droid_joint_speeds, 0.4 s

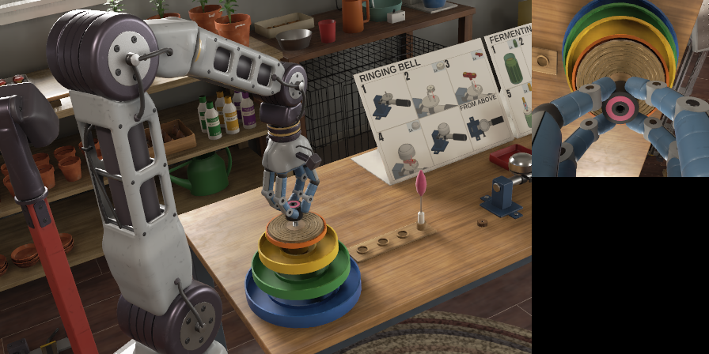R joints -3 -6 127 0 59 -165, 639 16 204, 0 0 -100, -98 20 0, 8, tips 19 -11 146, 18 12 146, -18 12 145, -18 -12 146. Torso joints 351. Base. Camera -135 -679 835, 63 62 -48, 65 -75 -12

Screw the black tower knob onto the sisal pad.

[0.01, 0.02, 0.04, 0.00, -0.06, -0.01, 1.00, 0.000, 0.000, 0.000, 0.000, 0.000, 0.000, 0.000, 0.000, 0.000, 0.000, 0.000, 0.000, 0.000, 0.000, 0.000, 0.000]
